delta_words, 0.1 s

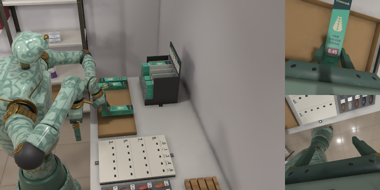R -253 834 894, 0 100 0, 13 0 -99, 110. L -186 1095 1330, 41 91 5, 15 -1 -99, 44. Base. Camera 1140, 1 60 80, 100 -1 0

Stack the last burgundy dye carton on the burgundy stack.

R right 0 L right 5 up 36 away 30 tipaway 0 close 9 B500500500
